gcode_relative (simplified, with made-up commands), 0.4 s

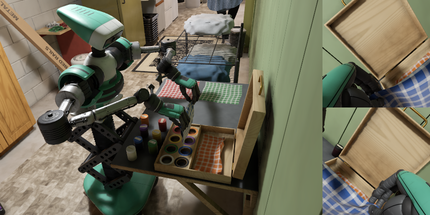R 522 -217 193, 26 9 -96, 95 16 27, 0, tips 16 41 123, 21 56 125, 4 56 125, -13 51 122, -28 54 109. L 531 -23 193, 25 -8 -96, -94 19 -27, 0, tips 16 -41 123, 22 -56 125, 4 -55 125, -13 -51 122, -28 -52 109. Base. Camera 725 -1030 837, -28 79 -55, 96 28 -8

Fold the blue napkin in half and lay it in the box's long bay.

T1 G91 G1 X8.3 Y-36.5 Z-11.2 A0.0 B-0.9 C-0.4 S0.0
T2 G91 G1 X7.7 Y-36.3 Z-11.4 A0.1 B-1.1 C0.6 S0.0
